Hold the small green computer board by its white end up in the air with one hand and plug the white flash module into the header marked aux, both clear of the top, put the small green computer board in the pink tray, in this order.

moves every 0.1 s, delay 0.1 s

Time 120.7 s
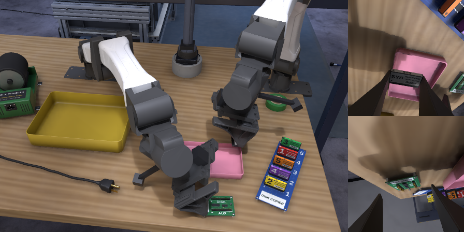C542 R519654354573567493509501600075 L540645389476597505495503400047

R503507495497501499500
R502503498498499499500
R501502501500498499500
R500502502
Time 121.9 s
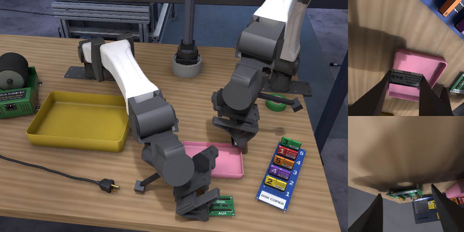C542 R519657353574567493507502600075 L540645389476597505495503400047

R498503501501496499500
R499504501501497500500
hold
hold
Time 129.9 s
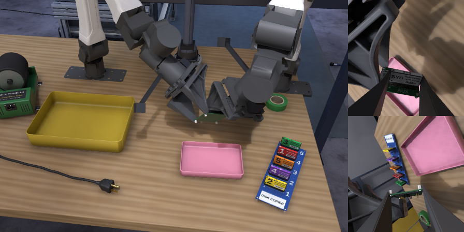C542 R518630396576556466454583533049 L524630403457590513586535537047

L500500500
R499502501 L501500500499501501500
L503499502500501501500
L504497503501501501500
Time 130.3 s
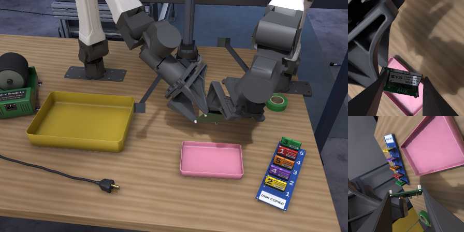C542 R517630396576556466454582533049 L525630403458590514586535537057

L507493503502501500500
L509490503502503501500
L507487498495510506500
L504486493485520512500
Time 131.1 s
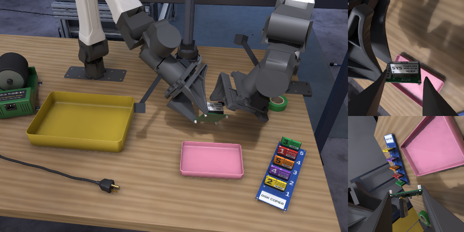C542 R517630396576556466454582534049 L528626401446584509584554501057

L495499490452561533500
L494499493453561533500
L494500497457557532500
L493502501462552529500
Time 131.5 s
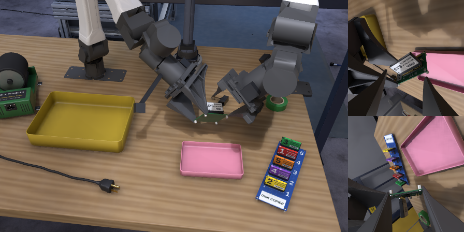C542 R517630396576556466454582534049 L528627399432572510557562447057

L490506501469541524500
L488510501477529518500
L488513501485516511500
L489514501492506505500
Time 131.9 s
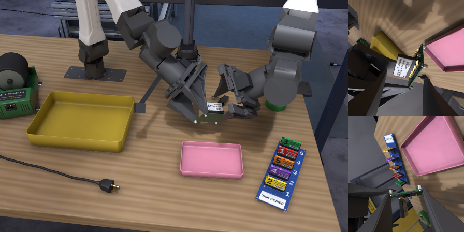C542 R517630396576556466454582534049 L526629400424561520519551416057

L491513502496502501500
L494509502498500500500
L496506501
hold
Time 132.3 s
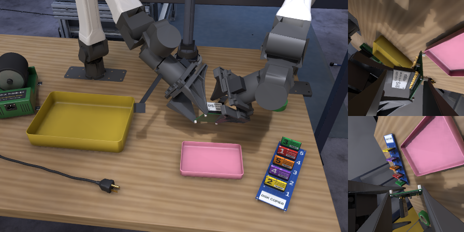C542 R517630396576556466454582534049 L524633402423560521514549414057

hold
hold
L500501498499500500467
L501501498
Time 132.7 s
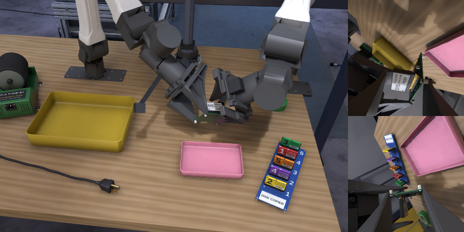C542 R517630396576556466454582534049 L523633402423560521515548414057

hold
hold
L501501499
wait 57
L500501499500500500519
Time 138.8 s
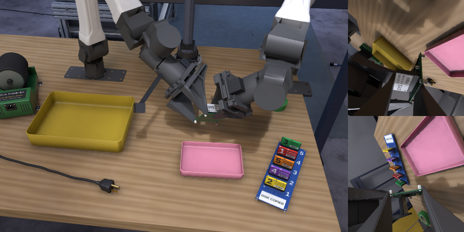C542 R517630396576556466454582533049 L524633401423560521515548414031

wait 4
L501500500
L502498501500501500500
L514489499500501501500
R500502502502500500500 L529479496500501502500
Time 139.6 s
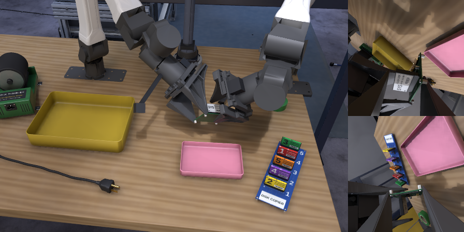C542 R517630396576556466454582533049 L524634401423560521515548414050

R501507502512504498500 L549475488501494502500
R501513501526510496500 L564477483503486501500
R503517499539517494500 L571486477504479501500
R503521498549522493500 L569493471503475500500
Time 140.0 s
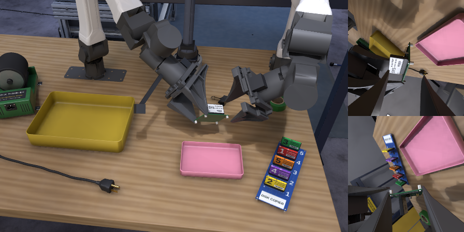C542 R518630395576557467456581538049 L535628395421560514521547414050

R502525498554524493500 L559498471501477501500
R501528499556525493500 L548500474500481500500
R500530500556526493500 L532501482500487500500
R501530501556525494500
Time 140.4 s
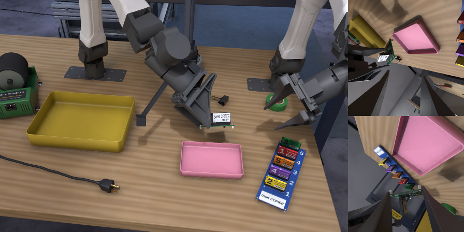C542 R520634390575561476474561574049 L555627387420560495541548423050

R501528502552523494500
R501524502546520494500
R501520501537516495500
R501515498527512496500
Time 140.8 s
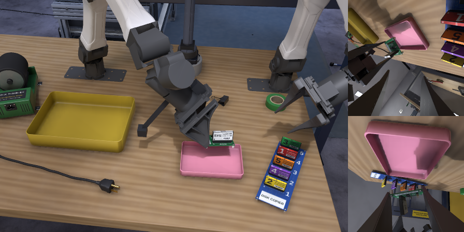C542 R520642386575564487496523597049 L559627384421560490546548425050

R502510498
hold
hold
hold
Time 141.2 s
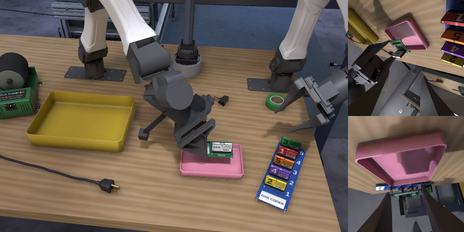C542 R520645384576564493507504600049 L559627384421560490546548425050

R503506500501501499500
R504513497499501498500
R504520496498501498500
R503524495
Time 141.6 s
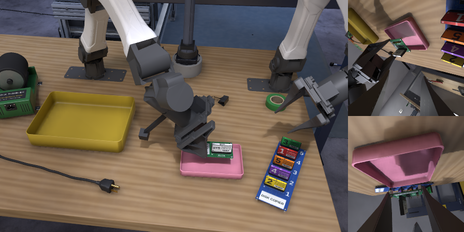C542 R520648385576564494507501600049 L559627384421560490546548425050

R503522494497501498500
R503518495498501499500
R502513496
R501510498499501500500
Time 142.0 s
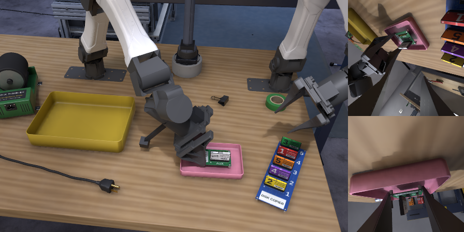C542 R520654385576564493508501600049 L559627384421560490546548425050

hold
R501504498500501500500
R500504498
hold
R500504499500500501510
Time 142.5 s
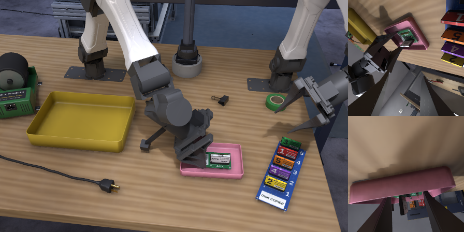C542 R521656385577564493508501600049 L559627384421560490546548425050

hold
R499503499
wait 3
R499501500
R497492503501501502500
R495480506502500502500
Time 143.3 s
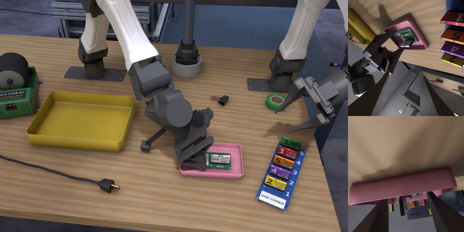C542 R521656385577564493508501600059 L559627384421560490546548425050

R491463508502499502500
R488449508501498501500
R481449507501498500500
R475457507501498500500
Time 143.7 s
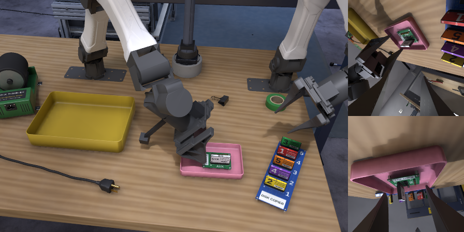C542 R520647385577563492508502600059 L559627384421560490546548425050

R477474507
hold
hold
hold
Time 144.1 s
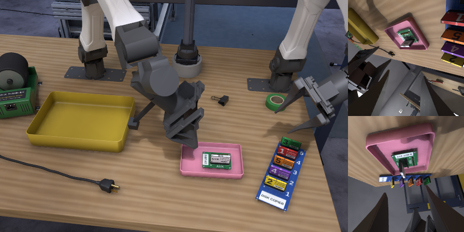C542 R514636385577563492508503600059 L559627384421560490546548425050

R499498505
hold
hold
hold
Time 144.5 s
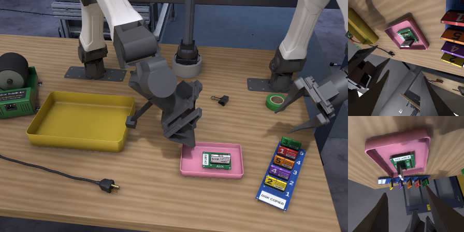C542 R513637386577564493507502600059 L559627384421560490546548425050

hold
hold
hold
hold
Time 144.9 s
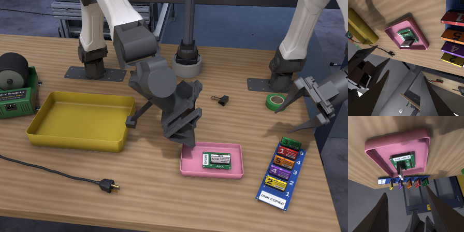C542 R513637386577564493507502600059 L559627384421560490546548425050

hold
hold
hold
hold
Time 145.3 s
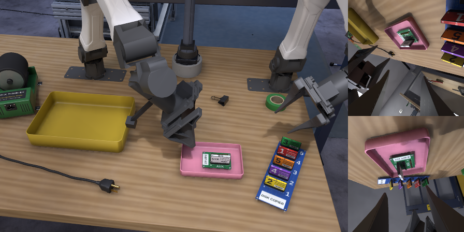C542 R513637386577564493507502600059 L559627384421560490546548425050

done
